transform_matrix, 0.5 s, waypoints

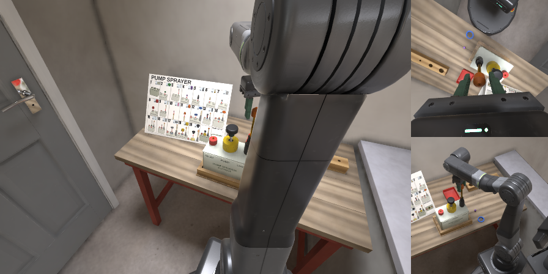R 453 96 319, -1 0 -100, -58 82 0, 43. Base. Camera -92 34 676, 69 30 -66, 40 -92 0
matrix: -0.817 -0.577 -0.005 0.453 -0.577 0.817 -0.001 0.096 0.005 0.002 -1.000 0.319; gripper: 0.043
base: 0.000 0.000 0.000

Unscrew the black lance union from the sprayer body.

matrix: -0.817 -0.576 0.002 0.453 -0.576 0.817 0.001 0.096 -0.002 0.000 -1.000 0.320; gripper: 0.000
base: 0.000 0.000 0.001
